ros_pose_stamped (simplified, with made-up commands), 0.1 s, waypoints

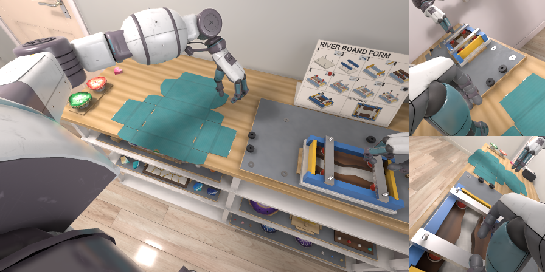R 661 -263 108, -1 2 -100, -18 98 2, 19, tips 24 30 134, 26 84 135, 9 55 84. L 641 280 146, 0 0 -100, 0 100 0, 34, tips 21 -31 154, 30 -85 155, 5 -85 155. Base. Camera 106 39 676, 49 32 -81, 55 -84 0
right_pose: {position: {x: 0.6609, y: -0.2629, z: 0.1084}, orientation: {x: 0.089, y: -0.996, z: -0.012, w: 0.003}}
right_gripper: {position: 0.0193}
right_thumb: {thumb_x: 0.0244, thumb_y: 0.0297, thumb_z: 0.1335}
right_index: {index_x: 0.0256, index_y: 0.0843, index_z: 0.1353}
right_middle: {middle_x: 0.0088, middle_y: 0.0547, middle_z: 0.0836}
left_pose: {position: {x: 0.6408, y: 0.2800, z: 0.1456}, orientation: {x: 0.000, y: 1.000, z: 0.001, w: 0.000}}
left_gripper: {position: 0.0336}
left_thumb: {thumb_x: 0.0214, thumb_y: -0.0309, thumb_z: 0.1535}
left_index: {index_x: 0.0298, index_y: -0.0847, index_z: 0.1552}
left_middle: {middle_x: 0.0052, middle_y: -0.0851, middle_z: 0.1549}
base: {forward: 0.0000, left: 0.0000, turn_left: 0.000}

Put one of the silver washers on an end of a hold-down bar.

right_pose: {position: {x: 0.6933, y: -0.1761, z: 0.1118}, orientation: {x: 0.054, y: -0.998, z: -0.010, w: 0.006}}
right_gripper: {position: 0.0204}
right_thumb: {thumb_x: 0.0244, thumb_y: 0.0299, thumb_z: 0.1336}
right_index: {index_x: 0.0254, index_y: 0.0858, index_z: 0.1353}
right_middle: {middle_x: 0.0088, middle_y: 0.0538, middle_z: 0.0924}
left_pose: {position: {x: 0.6411, y: 0.2804, z: 0.1449}, orientation: {x: 0.000, y: 1.000, z: 0.000, w: 0.000}}
left_gripper: {position: 0.0348}
left_thumb: {thumb_x: 0.0207, thumb_y: -0.0303, thumb_z: 0.1536}
left_index: {index_x: 0.0306, index_y: -0.0861, index_z: 0.1552}
left_middle: {middle_x: 0.0053, middle_y: -0.0852, middle_z: 0.1549}
base: {forward: -0.0003, left: 0.0001, turn_left: 0.000}
